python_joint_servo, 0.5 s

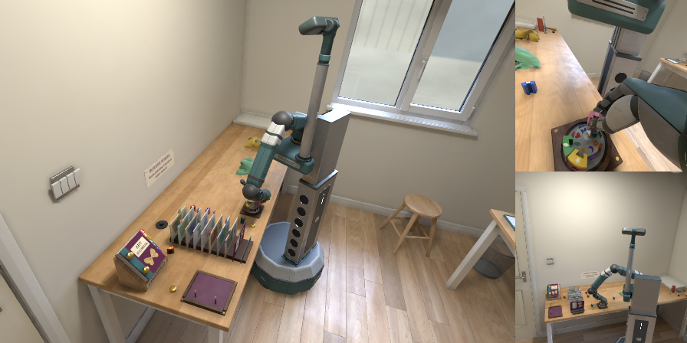R joints -99 64 81 82 -140, 32 394 58, 42 -21 -88, -37 -93 4, 9, tips 15 33 125, 20 57 126, 4 58 126. Torso joints 701. Base. Camera -641 1326 967, 51 -67 -53, -76 -65 9
arm.servo_j([-1.726, 1.117, 1.419, 1.433, -2.447])
arm.gripper.move(0.009)
arm.move_thumb(0.015, 0.033, 0.125)
arm.move_index(0.020, 0.057, 0.126)
arm.move_middle(0.004, 0.058, 0.126)
torso.move(0.701)
base.move(0.000, 0.000, 0.000)

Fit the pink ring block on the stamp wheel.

arm.servo_j([-1.726, 1.141, 1.403, 1.424, -2.447])
arm.gripper.move(0.000)
arm.move_thumb(0.016, 0.046, 0.121)
arm.move_index(0.020, 0.046, 0.122)
arm.move_middle(0.004, 0.056, 0.125)
